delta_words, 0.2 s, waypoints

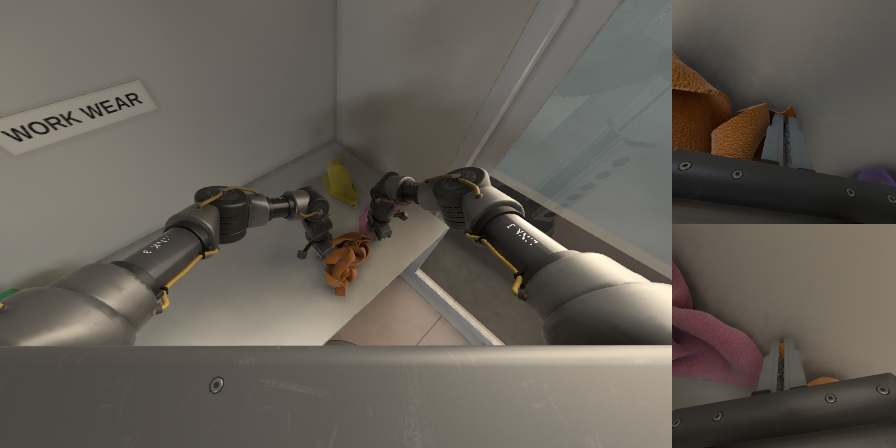R 158 773 459, 0 100 0, 34 0 -94, 4. L -56 773 382, 1 100 0, -63 0 77, 4. Base. Head 0 56. Camera 788, 0 83 56, 100 0 0

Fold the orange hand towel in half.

R up 5 tipaway 0 open 1 L left 2 up 3 tipaway 0 open 2 B500500500
